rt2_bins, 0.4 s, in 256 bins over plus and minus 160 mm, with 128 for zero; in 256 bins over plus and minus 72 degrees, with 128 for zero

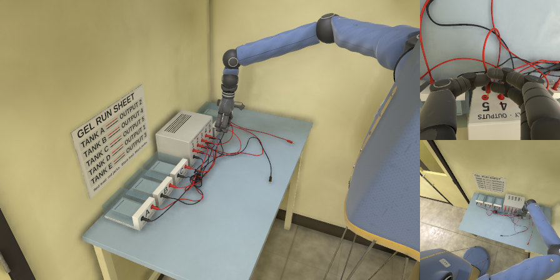R 824 -432 109, 5 12 -99, -13 98 12, 0, tips 0 -13 159, 15 4 159, -15 11 160. Base. Camera 136 843 1016, 43 -71 -55, -86 -51 -2

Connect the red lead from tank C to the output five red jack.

0 142 130 109 128 128 125 254 128 128 128 128 128 128 128 128 128 128 128 128
